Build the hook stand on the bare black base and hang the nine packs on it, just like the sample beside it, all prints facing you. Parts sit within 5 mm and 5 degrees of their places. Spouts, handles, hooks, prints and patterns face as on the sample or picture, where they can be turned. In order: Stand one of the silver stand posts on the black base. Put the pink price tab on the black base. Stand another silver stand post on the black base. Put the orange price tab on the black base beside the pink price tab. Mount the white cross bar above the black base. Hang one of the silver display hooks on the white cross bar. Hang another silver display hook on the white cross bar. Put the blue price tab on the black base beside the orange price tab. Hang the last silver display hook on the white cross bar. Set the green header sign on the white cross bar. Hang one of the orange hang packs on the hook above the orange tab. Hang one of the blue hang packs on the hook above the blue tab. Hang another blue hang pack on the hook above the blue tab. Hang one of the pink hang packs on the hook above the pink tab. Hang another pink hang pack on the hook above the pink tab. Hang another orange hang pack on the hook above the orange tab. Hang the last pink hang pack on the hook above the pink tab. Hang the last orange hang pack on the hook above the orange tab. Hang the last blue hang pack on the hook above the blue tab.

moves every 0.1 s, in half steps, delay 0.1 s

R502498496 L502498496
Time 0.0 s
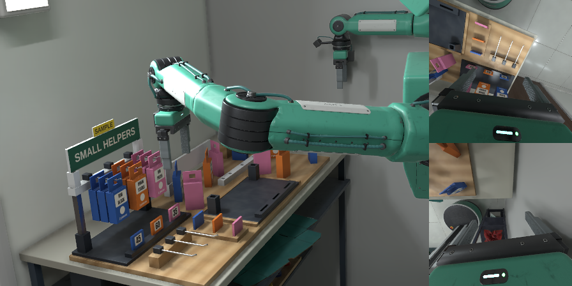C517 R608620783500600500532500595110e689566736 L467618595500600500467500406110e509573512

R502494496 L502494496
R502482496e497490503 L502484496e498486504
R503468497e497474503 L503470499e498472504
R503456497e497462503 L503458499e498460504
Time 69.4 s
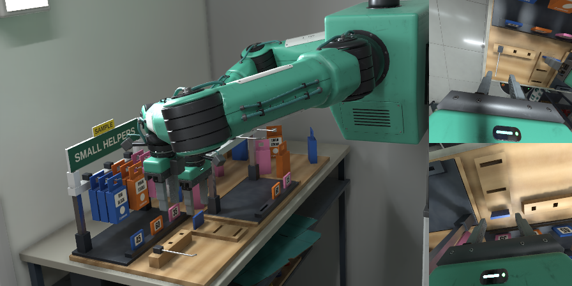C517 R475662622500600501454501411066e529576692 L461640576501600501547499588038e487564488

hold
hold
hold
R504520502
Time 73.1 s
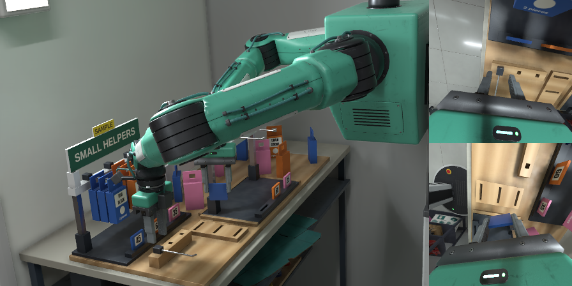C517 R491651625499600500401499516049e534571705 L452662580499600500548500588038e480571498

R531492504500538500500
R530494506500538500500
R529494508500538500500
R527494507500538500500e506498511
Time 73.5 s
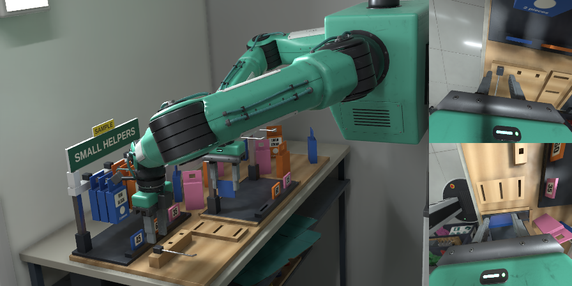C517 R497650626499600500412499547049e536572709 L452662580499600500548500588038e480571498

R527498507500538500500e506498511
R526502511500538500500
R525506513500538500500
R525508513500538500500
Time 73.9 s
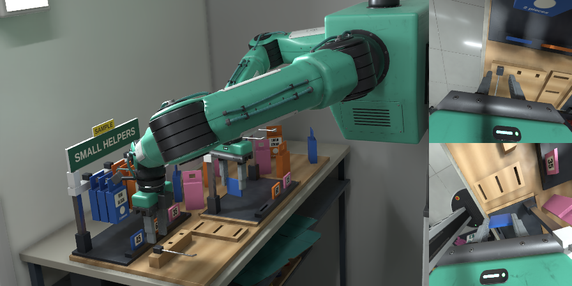C517 R502650628499600500429499570049e538572712 L452662580499600500548500588038e480571498

R524512515500538500500
R525512513500536500500
R523512512500536500500
R522512514500538500500
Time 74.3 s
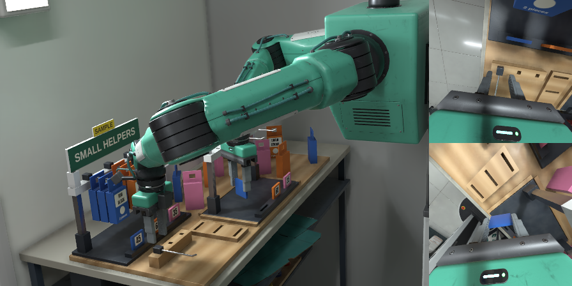C517 R507653630499600500451499587049e540575716 L452662580499600500548500588038e480571498

R522512514500538500500
R522512514500538500500
R522512514500538500500e512510514
R522512514500538500500
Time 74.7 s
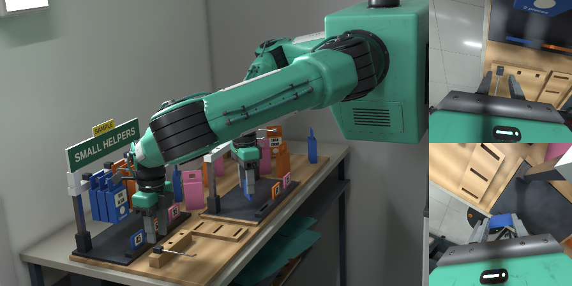C517 R511656633499600500478499598049e543579719 L452662580499600500548500588038e480571498

R523512512500538500500
R522514514500538500500
R522514514500538500500
R524512515500536500500
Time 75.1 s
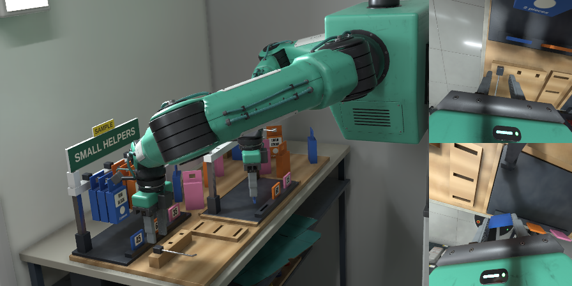C517 R515659636499600501507500600049e547583722 L452662580499600500548500588038e480571498

R522512514500536500500
R523512512500538500500
R523514512500538500500
R520512513500536500500
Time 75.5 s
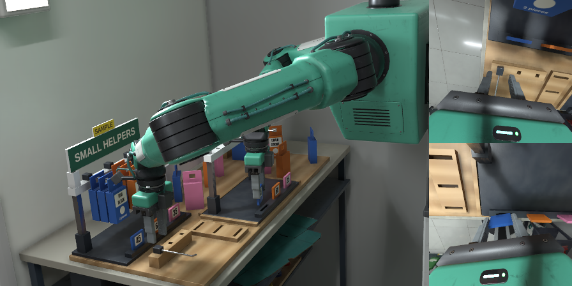C517 R520662639499600501534500594049e551587725 L452662580499600500548500588038e480571498

R514506508500522500500e509506508
hold
hold
hold
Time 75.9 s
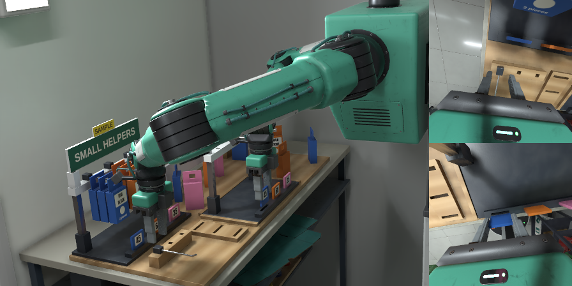C517 R522663640499600500547500588049e552588726 L452662580499600500548500588038e480571498

R501508503 L503518499
R499516502 L503538499500498500500
R499518502 L503542499
R499516502 L502532501
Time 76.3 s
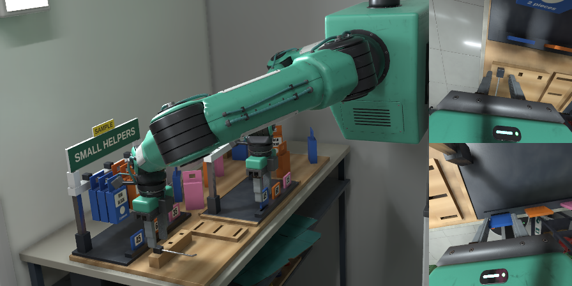C517 R521665640499600501546500589049e552590726 L452668579500600500547500588038e480574500

R502518501 L502516501502500501500
R504518502
R504510502
hold
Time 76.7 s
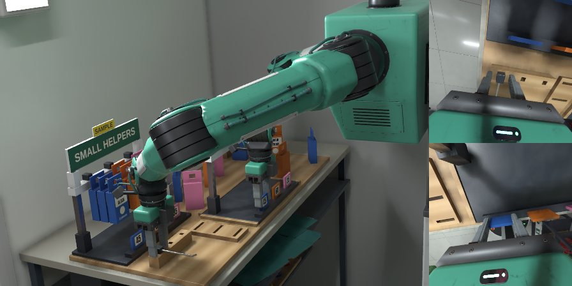C517 R521669640499600501546500589050e553592725 L452671579500600501547500588038e480575500

L502498501
hold
R502498501
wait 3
R502498501500500500517 L502498501500500500475
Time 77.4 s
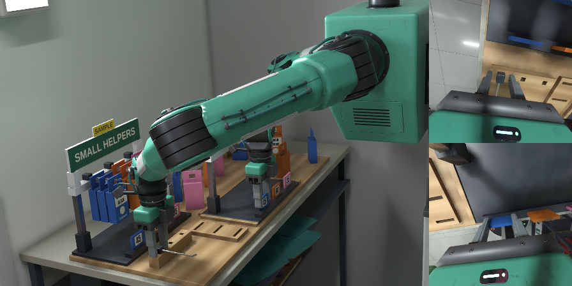C517 R521669640499600501546500589049e553592725 L452671579500600501547500588038e480575500

hold
hold
hold
L504496502
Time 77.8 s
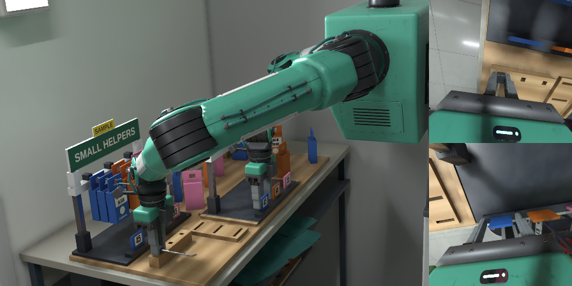C517 R521669640499600501546500589066e552592725 L451671579500600501547500588017e480575500

R504482502499500502500 L504488502500500500495
R504462502 L502476501
R504442502500510500500 L503470499
R500426504500522500500 L504466500
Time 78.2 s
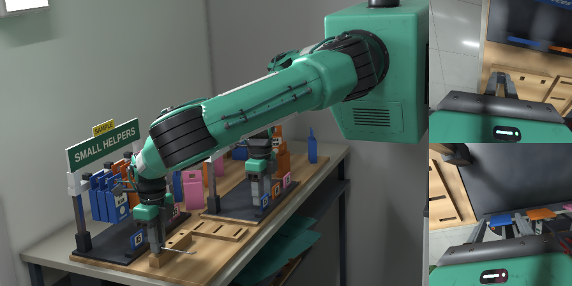C517 R521664640499600500547500588066e552588727 L451668579500600501547499588017e480573499

R495412511500530500500e498458514 L508462508
R488404519500536500464e499450517 L514456519
R478404530500538500500 L523450534
R472410540500538500500 L531446548
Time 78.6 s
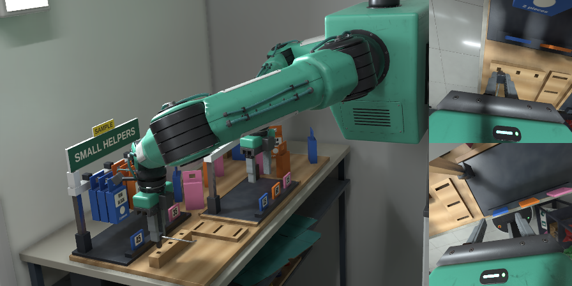C517 R519647643498600501564501577061e552581730 L453661581500600501547499588017e481572498

R463420551500538500500 L539446562
R452432560500538500500 L544448569
R443446567500538500500 L547448573e470488555
R439458572502536501500 L549450573e469484556
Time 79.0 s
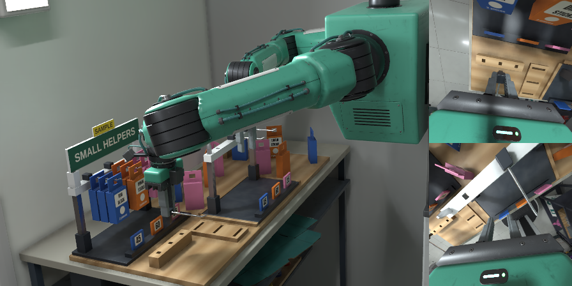C517 R511630653499600501583501556030e556573735 L460650593500600501547500588017e477570504

R435470575502536501500 L549450573
R434478574500538500500e506484507 L551452574
R431488575499538502500e503488503 L551452574
R431500575501538503500e500498500 L552450572
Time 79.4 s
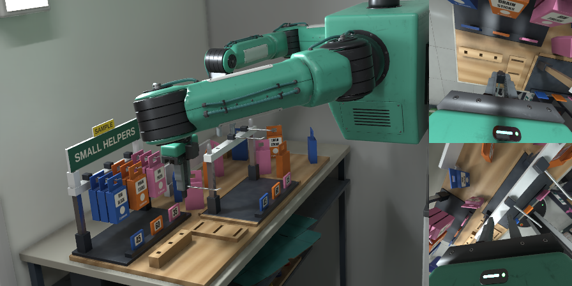C517 R496623668499600501595500530030e559568738 L470640609500600501547500588017e470567517

R434516574502538501500e497506497 L554452571
R436530573500536500500 L556454572
R439542572500536500500 L555454574
R440548568501538503500 L554456573
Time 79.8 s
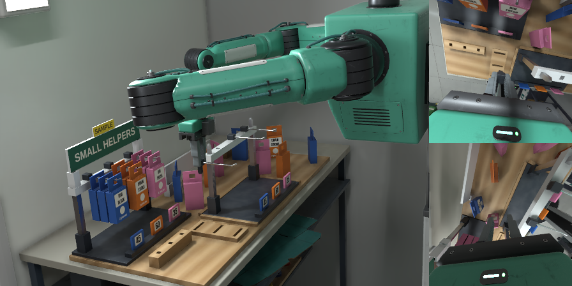C517 R481626684500600501600500503030e558569738 L481630625500600501547499588017e466564533

R443554562501538503500 L550462576
R445560561502538501500 L544468580500502500500
R450562557502536501500e473528467 L530480582e501488594
R453560554501534503500e471524466 L515490581
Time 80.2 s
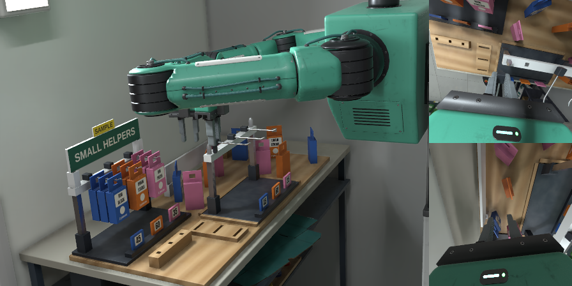C517 R468637699500600501597500474030e555575734 L491622641500600500547500588017e464562552

R463550541501526503500 L504500567500500500500
R475538528501520503500 L497506549
R486520512 L495504526
R497504501502504501500
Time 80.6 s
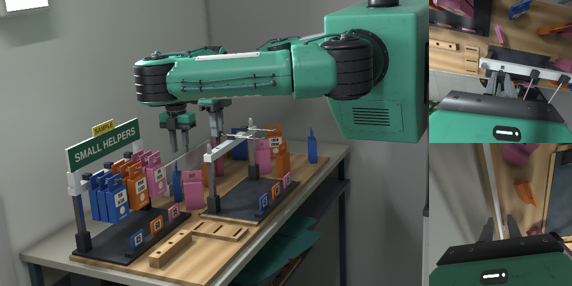C517 R459648708500600501589501455030e551579728 L492622656500600500548500588017e465561567

R502498496
hold
hold
hold
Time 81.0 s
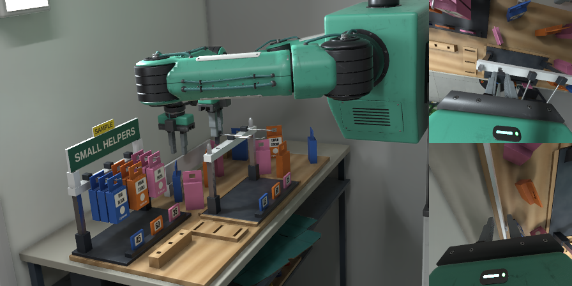C517 R459649709500600502588501453030e550580728 L492622657500600500548500588017e465561568

hold
L499500497
hold
hold
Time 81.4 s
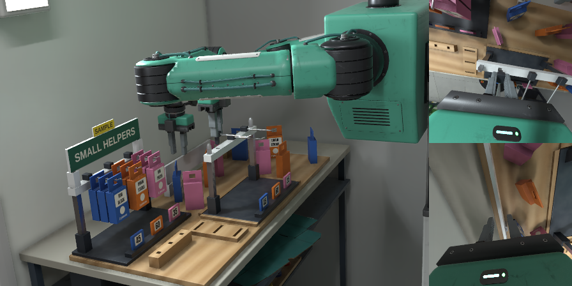C517 R459649709500600502588501453030e550580727 L492622657500600500548500588017e465561568

L503498499
hold
R503508499 L503502497
R502530496 L505512498500498500500
R502548496498498499500 L505520498
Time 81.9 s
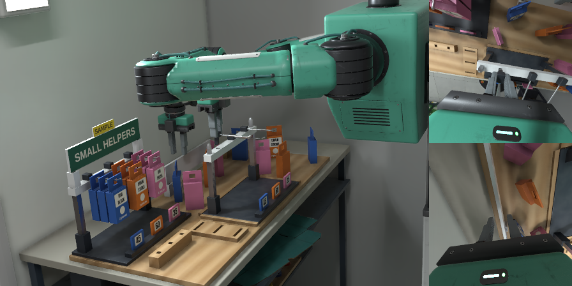C517 R459650709499600502588501453030e550580727 L492622657500600500548500588017e465561568

R503548497 L503524497
R503534499 L503526499
R503516499 L503528499
L503524499
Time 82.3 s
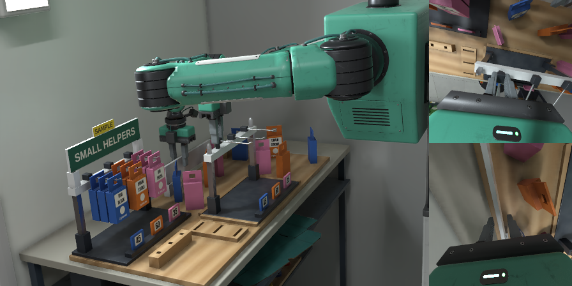C517 R458660708500600501589500454030e549586725 L492629657500600500547500588017e465565568

L503512499
L503502499
hold
hold
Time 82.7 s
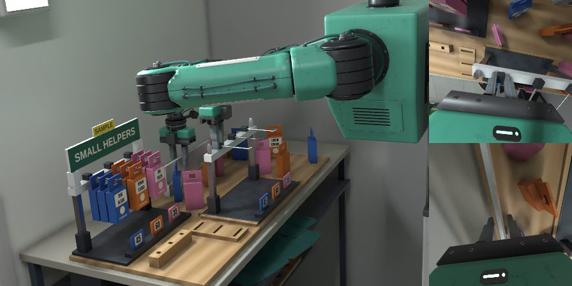C517 R459660708500600501589501454030e549586725 L492631657500600500547500588017e465566568

hold
hold
R502498496
hold
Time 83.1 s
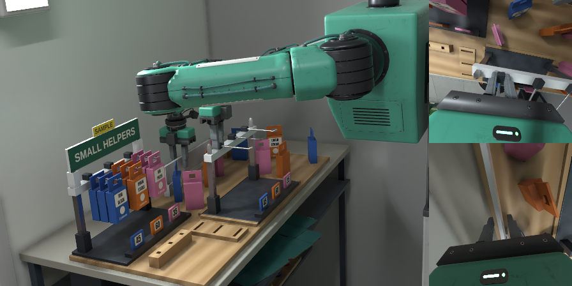C517 R458660708500600501589501454030e549586725 L492631657500600500547500588017e465566568

hold
hold
hold
hold
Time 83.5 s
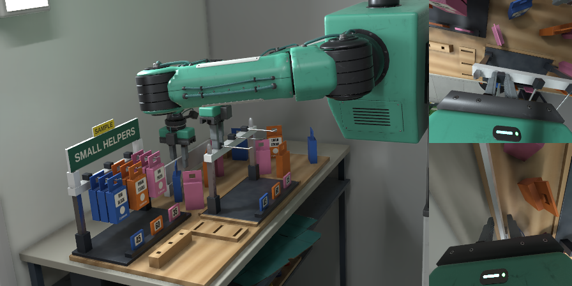C517 R458660708500600501589501454030e549586724 L492631657500600500547500588017e465566568

hold
hold
hold
hold
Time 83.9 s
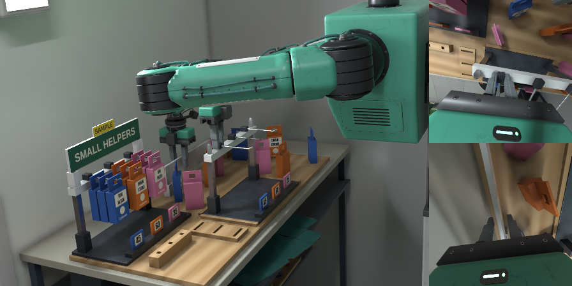C517 R458660708500600501589501454030e549586724 L492631657500600500547500588017e465566568

hold
hold
hold
hold
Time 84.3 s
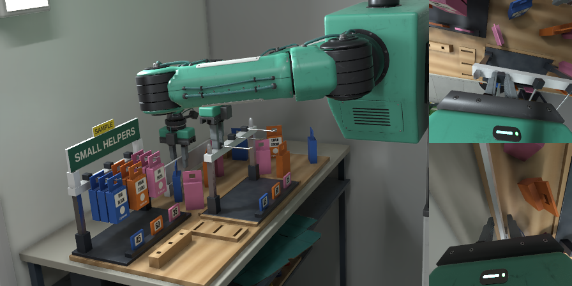C517 R458660708500600501589501454030e549586724 L492631657500600500547500588017e465566568

hold
hold
hold
hold
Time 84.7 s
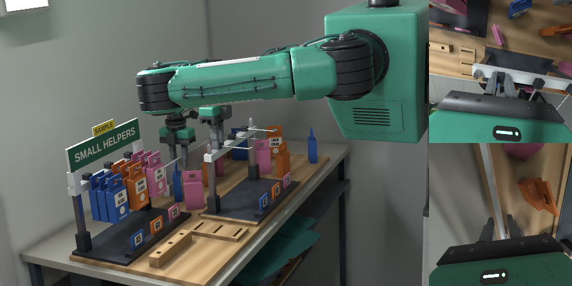C517 R458660708500600501589501454030e549586724 L492631657500600500547500588017e465566568

L503498499
hold
hold
R503496499
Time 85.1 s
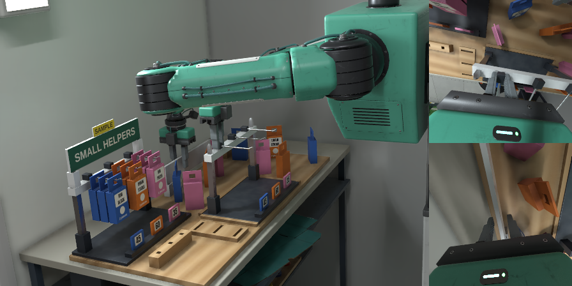C517 R458660708500600501589500454030e549586724 L492631657500600500547500588017e465566568

R503496499502500501476 L503498499500500500521
hold
R503498499500500500500
hold
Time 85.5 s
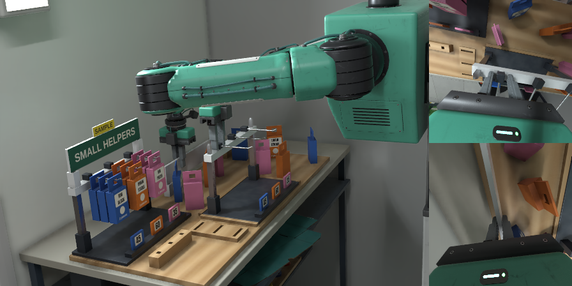C517 R458660708500600502589501454008e549586725 L492631657500600500547500588038e465566568

R503496499 L501496498
R503486499500500500497 L501486498
R503472499500500500504 L501474498
R503464499 L496472500501496503500
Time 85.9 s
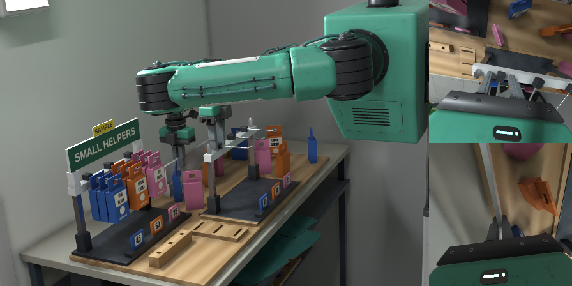C517 R458658708500600501589501454008e550584725 L492629657500600500547500588038e465565568

R503456499 L488474503501492503500
R504438502 L475478507500490500500
R501420507 L465480511500486500500
R502414512e498456510 L453482513500482500500
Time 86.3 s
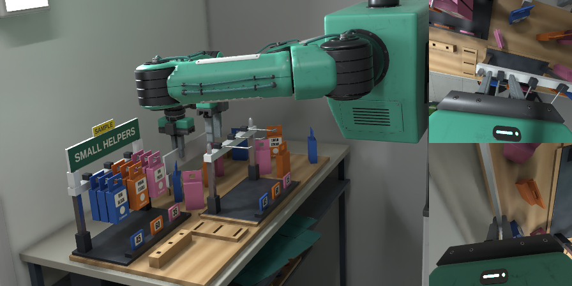C517 R459650708500600501589501454008e550581727 L489625658500600500543500590038e465563568

R503418514500498500500e499458508 L442482512500478500534
R503430514500486500500e496464505 L431484508500476500500
R502444512500474500500 L427486503500474500500
R501452509500468500500 L428490500500474500500
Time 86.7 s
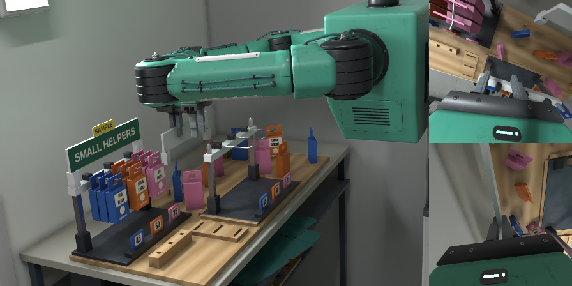C517 R459633712500600501591501458008e551572730 L476621661500600500528500596059e465561568

R501452509500464500500 L431490499502476501500e500494500
R502452510503462499500 L435494498502478501500e500494504
R504452511503464499500 L444496498501480503500
R507456509500464500500 L456500501499484502500
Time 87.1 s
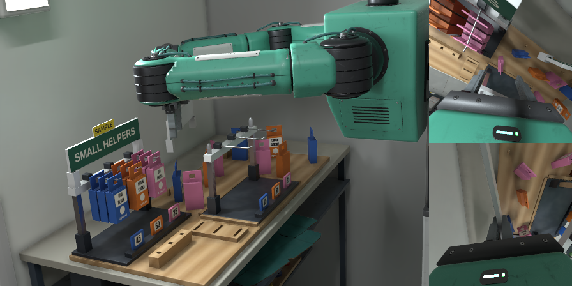C517 R458623714500600502599501483008e551566731 L461620661500600500510500599072e465560567

R508452512500464500500 L464498502500488500500
R513454510500464500500 L482498501
R518456508500464500500
R525458507500462500500
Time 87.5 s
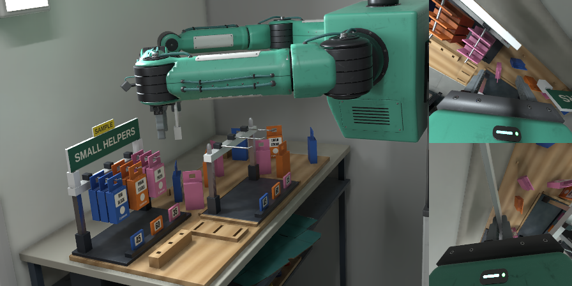C517 R460614716500600502599500510008e553562733 L453620661500600500501500600072e465561568

R533462505500462500500
R536466502500464500500
R539470501501464498500
R541474500501464498500e524486521 Le499502506
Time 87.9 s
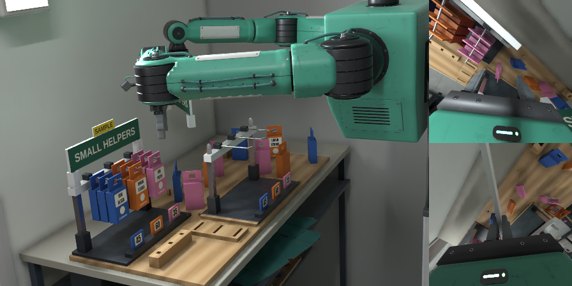C517 R466606718499600502593500538008e558559738 L453620661500600500501500600072e465561568

R544478499500462500500
R545482496500462500500
R545484496500464500500
R547488496500464500500
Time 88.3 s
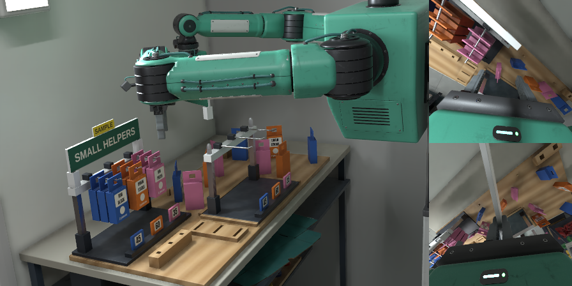C517 R474602718499600502578499562008e565557744 L453620661500600500501500600072e465561568

R548490495500464500500
R548492495500464500500
R546494494501462498500
R547494492501462498500e530496515
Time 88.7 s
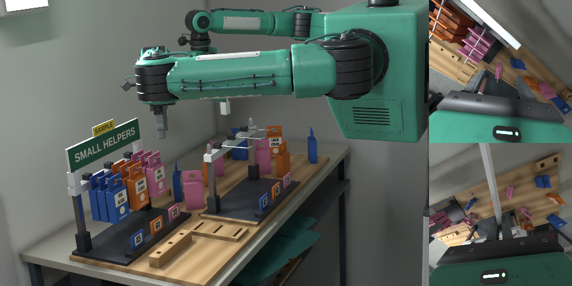C517 R486600717499600502556499583008e574557750 L453620661500600500501500600072e465561568

R548496490500464500500e532498518 Le499502506
R547496492500464500500e530500515
R547496492500464500500
R550502491500464500500
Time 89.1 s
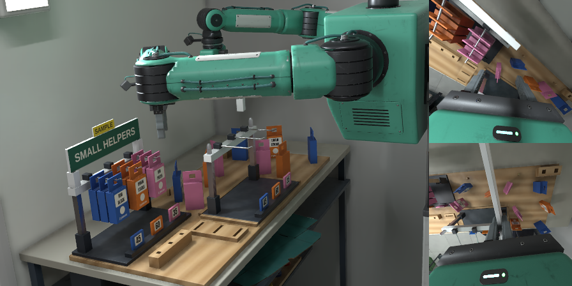C517 R495600716499600502530498595008e582557754 L453620661500600500501500600072e465561568

R545496491500464500500 L501496498
R546500489500462500500
R547500487500462500500
R547500487501464498500
